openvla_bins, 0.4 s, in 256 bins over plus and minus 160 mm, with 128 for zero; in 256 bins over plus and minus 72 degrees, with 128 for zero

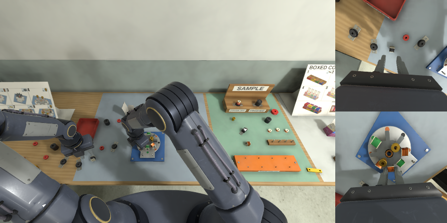R -135 172 801, 0 61 79, 70 56 -43, 18. L -370 198 739, 0 61 79, 92 -30 24, 31. Base. Head 0 52. Camera 1591, 0 -61 -79

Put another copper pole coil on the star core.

129 127 129 128 128 128 76 128 128 128 128 128 128 71 128 128 128 128 128
